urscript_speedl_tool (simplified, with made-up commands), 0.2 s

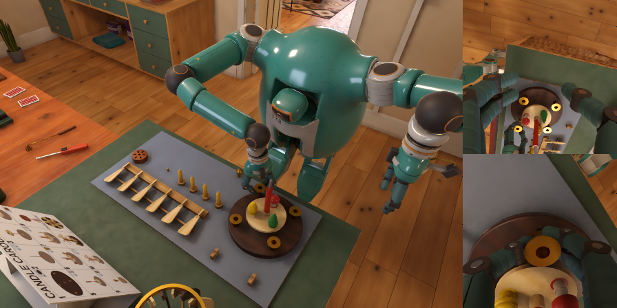R 94 781 640, 9 100 0, 96 -9 26, 11, tips 0 -15 145, 12 11 146, -12 14 146. L 357 544 426, 0 100 0, -43 0 -90, 50, tips 0 34 145, 12 -33 147, -12 -33 147. Base. Camera 850, 0 69 72, 100 0 0

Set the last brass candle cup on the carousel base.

right: speedl(in_tool([0.003, -0.005, 0.037, 0.01, -0.04, -0.01]), a=5)
right: rq_move(255)
right: set_thumb([0.000, 0.000, 0.000])
right: set_index([0.000, 0.000, 0.000])
right: set_middle([0.000, 0.000, 0.000])
left: speedl(in_tool([0.000, 0.000, 0.000, 0.00, 0.00, 0.00]), a=5)
left: rq_move(153)
left: set_thumb([0.000, 0.000, 0.000])
left: set_index([0.000, 0.000, 0.000])
left: set_middle([0.000, 0.000, 0.000])
set_base([0.000, 0.000, 0.00])
